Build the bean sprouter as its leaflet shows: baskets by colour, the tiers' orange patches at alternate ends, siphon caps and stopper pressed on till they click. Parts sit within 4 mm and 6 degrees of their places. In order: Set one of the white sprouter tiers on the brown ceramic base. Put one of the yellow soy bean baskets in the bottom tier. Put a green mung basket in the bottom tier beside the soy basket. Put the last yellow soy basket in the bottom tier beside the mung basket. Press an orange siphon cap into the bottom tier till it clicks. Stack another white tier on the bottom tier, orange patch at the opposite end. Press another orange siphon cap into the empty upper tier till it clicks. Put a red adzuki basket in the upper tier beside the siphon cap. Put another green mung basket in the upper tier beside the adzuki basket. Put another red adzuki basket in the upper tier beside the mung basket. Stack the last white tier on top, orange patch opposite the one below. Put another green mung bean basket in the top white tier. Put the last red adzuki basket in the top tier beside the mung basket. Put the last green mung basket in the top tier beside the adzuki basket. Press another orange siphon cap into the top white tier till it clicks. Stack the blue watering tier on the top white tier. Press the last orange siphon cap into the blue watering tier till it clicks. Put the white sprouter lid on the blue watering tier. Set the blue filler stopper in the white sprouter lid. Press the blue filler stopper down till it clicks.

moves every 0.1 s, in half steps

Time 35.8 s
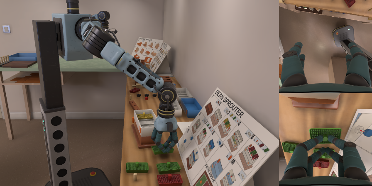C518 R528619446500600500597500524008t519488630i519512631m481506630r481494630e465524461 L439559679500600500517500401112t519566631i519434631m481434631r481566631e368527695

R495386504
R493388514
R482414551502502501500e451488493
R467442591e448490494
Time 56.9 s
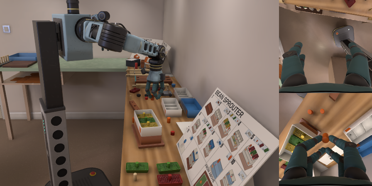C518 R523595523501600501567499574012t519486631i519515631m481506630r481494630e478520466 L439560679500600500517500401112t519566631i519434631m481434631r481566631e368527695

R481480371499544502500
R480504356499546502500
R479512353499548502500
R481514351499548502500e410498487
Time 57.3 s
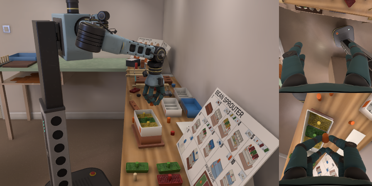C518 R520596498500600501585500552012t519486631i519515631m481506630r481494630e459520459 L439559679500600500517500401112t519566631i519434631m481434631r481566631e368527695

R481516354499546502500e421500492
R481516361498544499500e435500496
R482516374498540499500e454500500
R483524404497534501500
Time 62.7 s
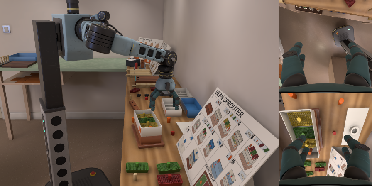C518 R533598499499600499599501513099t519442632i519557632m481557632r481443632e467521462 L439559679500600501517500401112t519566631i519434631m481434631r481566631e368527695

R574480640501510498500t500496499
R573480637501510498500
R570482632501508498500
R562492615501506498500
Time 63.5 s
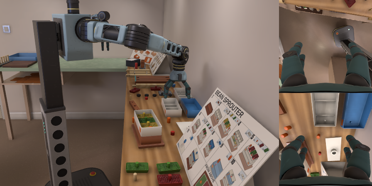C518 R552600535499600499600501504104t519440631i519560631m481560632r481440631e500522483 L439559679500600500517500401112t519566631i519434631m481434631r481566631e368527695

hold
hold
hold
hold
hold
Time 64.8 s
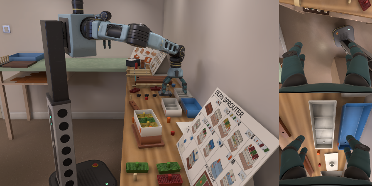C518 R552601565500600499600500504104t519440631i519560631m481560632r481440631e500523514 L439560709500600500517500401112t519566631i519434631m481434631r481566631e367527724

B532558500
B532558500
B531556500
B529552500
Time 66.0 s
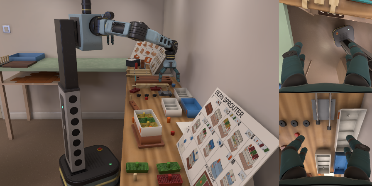C518 R552601618500600499600500504104t519440631i519560631m481560632r481440631e500523567 L438559762500600500517500401112t519566631i519434631m481434631r481566631e367527777

hold
hold
hold
hold
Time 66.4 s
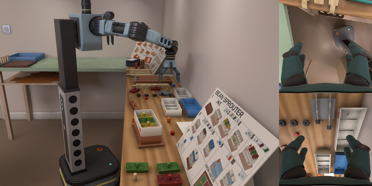C518 R552601618500600499600500504104t519440631i519560631m481560632r481440631e500523567 L438560762500600500517500401112t519566631i519434631m481434631r481566631e367527777

hold
hold
hold
hold
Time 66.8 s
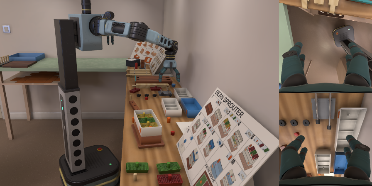C518 R552601618500600500600500504104t519440631i519560631m481560632r481440631e500523567 L438559762500600500517500401112t519566631i519434631m481434631r481566631e367527777

hold
hold
hold
hold
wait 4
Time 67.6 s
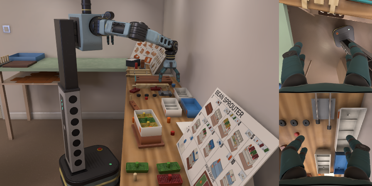C518 R552601618500600499600500504104t519440631i519560631m481560632r481440631e500523567 L438559762500600500517500401112t519566631i519434631m481434631r481566631e367527777

R499520487
R501544474
R503566461
R504576455
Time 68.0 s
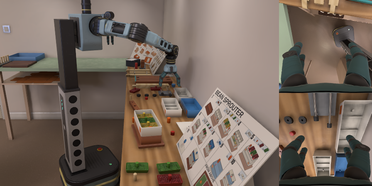C518 R552610614500600499600501504104t519440631i519560631m481560632r481440631e500524567 L438559762500600500517500401112t519566631i519434631m481434631r481566631e367527777

R503576461501502498500
R501568470
R497554483
R490542493500502500500
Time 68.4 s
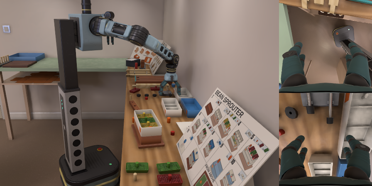C518 R553621609500600500600500503104t519440631i519560631m481560632r481440631e500528568 L438559762500600500517500401112t519566631i519434631m481434631r481566631e367527777

R482526505500508500500
R477510513501514498500
R473502515501518498500
R472498517500520500500
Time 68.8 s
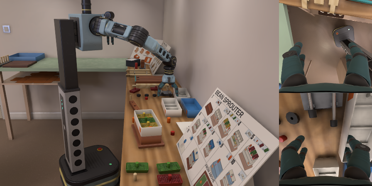C518 R549624611500600500600500495104t519440631i519560631m481560631r481440631e500529568 L438559762500600500517500401112t519566631i519434631m481434631r481566631e367527777

R473498518500520500500
R476498517500518500500
R482500512500512500500
R491496506
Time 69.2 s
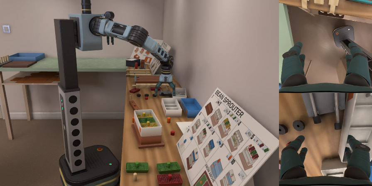C518 R546624614500600500599500485104t519440631i519560631m481560631r481440631e499528567 L438559762500600500517500401112t519566631i519434631m481434631r481566631e367527777

R497478501
R507458500
R529456503
R555464511t500503500i500497500m500497500r500503500e524496529
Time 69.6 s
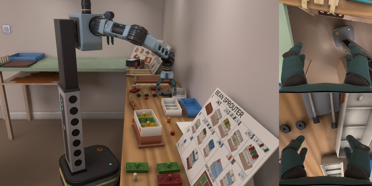C518 R549618614500600500599500485104t519440631i519560631m481560631r481440631e499527566 L438559762500600500517500401112t519566631i519434631m481434631r481566631e367527777

R585482517t500505501i500494501m500494501r500506501e543502558
R603492522t500503500i500497500m500497500r500503500
R597496520t500505501i500493501m500493501r500508501
R575498517t500499500i500501500m500501500r500499500
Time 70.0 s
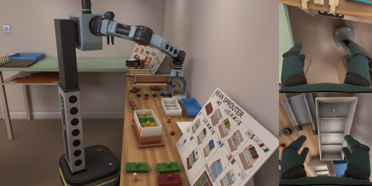C518 R564616618499600500599501485095t519444631i519556632m481556632r481444632e507529578 L439560762500600500517500401112t519566631i519434631m481434631r481566631e367527777

R544498510i500501499m500501499
Rt500498499i500503499r500497499
hold
R499500497
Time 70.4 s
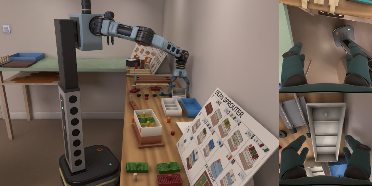C518 R569616619500600500599500485097t519443631i519557631m481557631r481443631e509530583 L438559762500600500517500401112t519566631i519434631m481434631r481566631e366527777

hold
hold
hold
hold
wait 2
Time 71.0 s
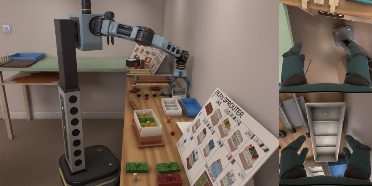C518 R569616619500600500599500485098t519443631i519557631m481557631r481443631e509530583 L438559762500600500517500401112t519566631i519434631m481434631r481566631e366527777

R498508499
R498516499
R498522499
R498524499
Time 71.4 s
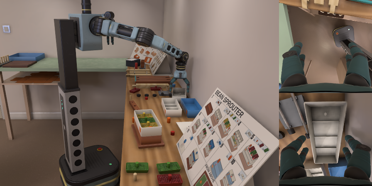C518 R570619619500600500599500485098t519443631i519557631m481557631r481443631e509531584 L438559762500600500517500401112t519566631i519434631m481434631r481566631e367527777

R498526499
R498524499t500506500i500495500m500495500r500505500
hold
R498506499t500506500i500495500m500495500r500505500
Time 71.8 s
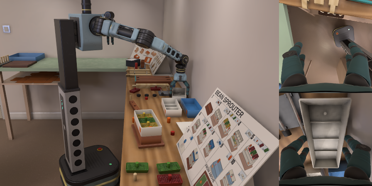C518 R570623619500600500599500485091t519447631i519554631m481554631r481446631e509534586 L438559762500600500517500401112t519566631i519434631m481434631r481566631e366527777

Rt500506500i500495500m500495500r500505500
Rt500501500i500495500m500499500r500506500
Rt500502500i500499500m500498500r500502500
Rt500508501i500488501m500488501r500511501
Rt500516501i500478501m500477501r500521501
R497494501t500520500i500470499m500470499r500529499
R497472501
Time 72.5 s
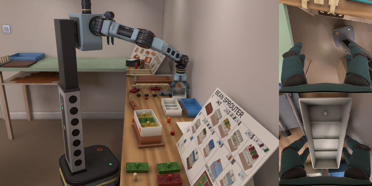C518 R570623619500600500599500485084t519451631i519551631m481551631r481451631e509534586 L438559762500600500517500401112t519566631i519434631m481434631r481566631e367527777

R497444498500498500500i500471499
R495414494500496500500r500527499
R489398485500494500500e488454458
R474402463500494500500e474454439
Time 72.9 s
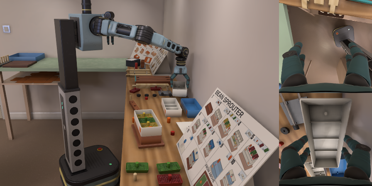C518 R569608617501600500599499487084t519451631i519551631m481551631r481451631e508528580 L438559762500600500517500401112t519566631i519434631m481434631r481566631e366527777

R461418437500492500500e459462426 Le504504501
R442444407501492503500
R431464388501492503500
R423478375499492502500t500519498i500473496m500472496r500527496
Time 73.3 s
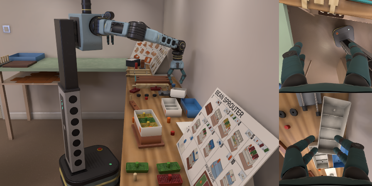C518 R559599601501600500600499492043t519468631i519527631m481527631r481473631e498522565 L438559762500600500517500401112t519566631i519434631m481434631r481566631e366527777

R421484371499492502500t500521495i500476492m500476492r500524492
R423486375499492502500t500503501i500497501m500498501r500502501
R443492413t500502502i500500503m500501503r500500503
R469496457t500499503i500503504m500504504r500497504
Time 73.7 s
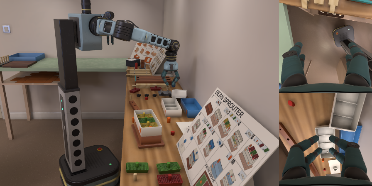C518 R548597582501600500600499497025t519476631i519518630m481518630r481482630e482520551 L438559762500600500517500401112t519566631i519434631m481434631r481566631e367527777

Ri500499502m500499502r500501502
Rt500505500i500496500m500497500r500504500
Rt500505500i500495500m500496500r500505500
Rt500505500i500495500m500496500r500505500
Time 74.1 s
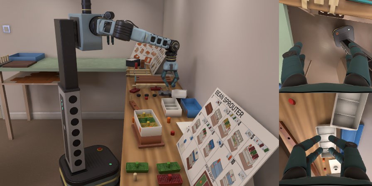C518 R548597582500600500600500497016t519482631i519514631m481515631r481486631e481520550 L439560762500600500517500401112t519566631i519434631m481434631r481566631e367527777

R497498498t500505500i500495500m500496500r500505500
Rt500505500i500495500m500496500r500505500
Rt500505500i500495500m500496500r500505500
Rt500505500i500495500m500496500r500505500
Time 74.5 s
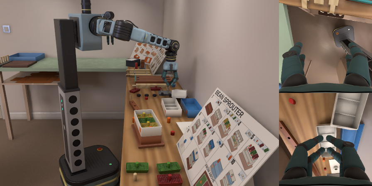C518 R548597581500600500600500496004t519488631i519509631m481511631r481491631e481520550 L438559762500600500517500401112t519566631i519434631m481434631r481566631e367527777

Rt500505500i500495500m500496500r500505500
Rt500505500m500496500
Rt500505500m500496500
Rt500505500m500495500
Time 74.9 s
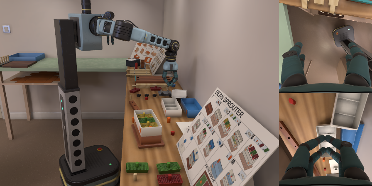C518 R548597581500600500600500497000t519493632i519506632m481508631r481494632e481520550 L438559762500600500517500401112t519566631i519434631m481434631r481566631e367527777

Rt500504498i500493497m500495498r500507497
Rt500504498m500494498
Rt500504498i500493497r500507497
Ri500493497
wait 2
Ri500494497
R503498509498502499500t500500499i500498499m500498499r500502499
R516500530491506499500t500481503i500518503m500517503r500482503
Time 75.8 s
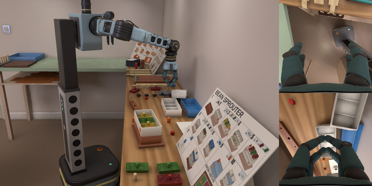C518 R548597582500600499600499496000t519493631i519506631m481508632r481494631e481520551 L438559762500600500517500401112t519566631i519434631m481434631r481566631e367527777

R529500554485510497500t500462503i500542502m500541502r500458502
R542502577481512496500t500452499i500550499m500549499r500450499
R549502592476514496500i500539497m500538497
R552502598473516496500
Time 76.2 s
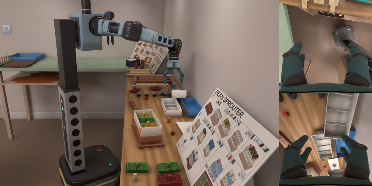C518 R556597595501599487599497488090t519446632i519552632m481552633r481448632e492522559 L438559762500600501517500401112t519566631i519434631m481434631r481566631e367527777

R553502599473516496500t500494498i500508498m500508498
R553502599473516496500i500503499
R548510586478514497500e569512612
R538526565485510497500
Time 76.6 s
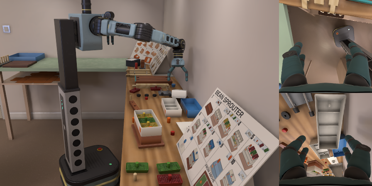C518 R564598610500596473598494480098t519443631i519557631m481557631r481443631e507525578 L438559762500600501517500401112t519566631i519434631m481434631r481566631e367527777

R526542537489506498500
R512552511
R503548495
R498530492
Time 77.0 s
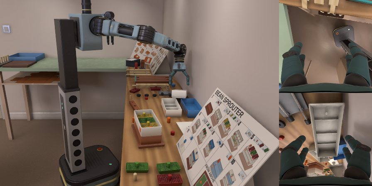C518 R568607614500595468597493478098t519443631i519557631m481557631r481443631e511528588 L438559762500600500517500401112t519566631i519434631m481434631r481566631e366527777

hold
hold
hold
hold
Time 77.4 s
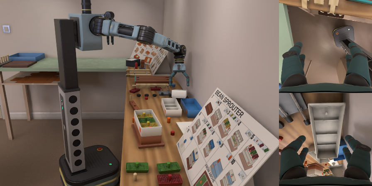C518 R568608614500595468597492478098t519443631i519557631m481557631r481443631e511529588 L438559762500600500517500401112t519566631i519434631m481434631r481566631e366527777

hold
hold
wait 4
R504512491505500503500
R509524487510500507500
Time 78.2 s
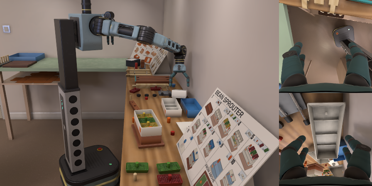C518 R568609614499595470597494478098t519443631i519557631m481557631r481443631e511529588 L438559762500600500517500401112t519566631i519434631m481434631r481566631e366527777

R508534484
R505534486506498502500
R499534487
R497530491t500506500i500495500m500496500r500505500
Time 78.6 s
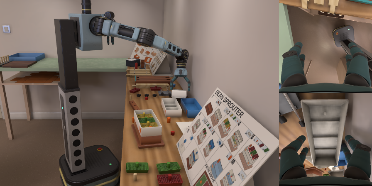C518 R569616611497596473598497478098t519443631i519557631m481557631r481443631e510532589 L438559762500600500517500401112t519566631i519434631m481434631r481566631e366527777

R497520493
Rt500506500i500495500m500496500r500505500
R497502498t500506500i500495500m500496500r500505500
Rt500503500i500495500m500496500r500506500
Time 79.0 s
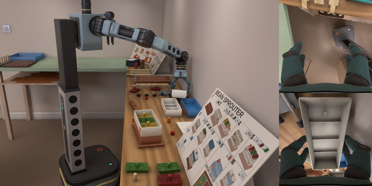C518 R569618611498596473598496479087t519449631i519553631m481553631r481448631e510533590 L438559762500600500517500401112t519566631i519434631m481434631r481566631e366527777

Rt500501500i500499500m500501500
Rt500507501i500490501m500491501r500509501
Rt500514501i500479501m500480501r500519501
R498496499t500520500i500469499m500470499r500528499
R498482499503502499500
R497466498508502498500
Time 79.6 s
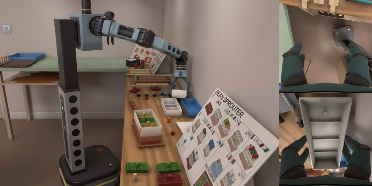C518 R569617611498596474598496478084t519451631i519551631m481551631r481451631e510533589 L438559762500600500517500401112t519566631i519434631m481434631r481566631e366527777

R489450498520502499500i500471499
R483440496531500497500
R480438494537500496500
R478438493537500496500
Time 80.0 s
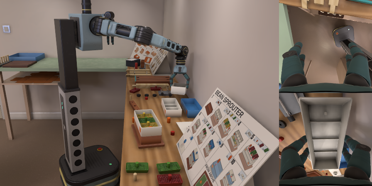C518 R567608611499599489597498477084t519451631i519551631m481551631r481451631e506528578 L438559762500600500517500401112t519566631i519434631m481434631r481566631e366527777

R483434493526500498500
R485430487
R470440455504498501500
R448460416502494501500
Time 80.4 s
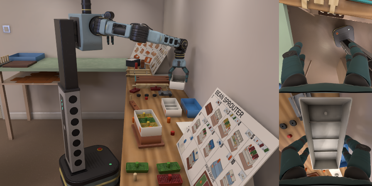C518 R564597608500600500597500478084t519451631i519551631m481551631r481451631e500524568 L438560762500600500517500401112t519566631i519434631m481434631r481566631e367527777

R429476384502490501500
R419488370500488500500
R416494365500488500500
R417496366499486502500e399480438 Le503502499
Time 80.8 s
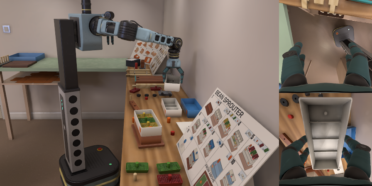C518 R552594586501600501599499484084t519451631i519551631m481551631r481451631e484520553 L438559762500600500517500401112t519566631i519434631m481434631r481566631e367527777

R417494366501486503500e398484447
R419496367501486503500
R416496365499488502500
R416496365499488502500
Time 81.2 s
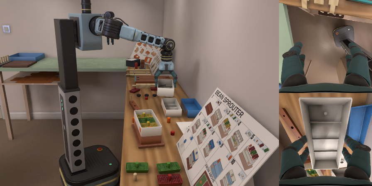C518 R538593562501600501600499493084t519451631i519551631m481551631r481451631e466517544 L438559762500600500517500401112t519566631i519434631m481434631r481566631e367527777

R416494365499486502500
R416494368499486502500e420492489
R419494367499486502500e424498494
R418496369500488500500
